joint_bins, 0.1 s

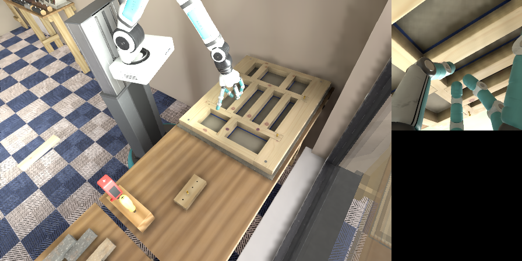R joints -5 29 122 1 13 14, 563 43 111, 27 2 -96, 95 -17 27, 20, tips 0 -18 147, 113 -37 129, 10 14 147, -11 15 147, -112 -36 130. Torso joints 732. Base. Camera 782 -794 900, -32 55 -77, 92 37 -11

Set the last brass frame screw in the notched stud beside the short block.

138 128 129 134 125 112 32 128 128 128 128 128 128 128 128 128 128 128 128 128 128 128 128 128 128 128
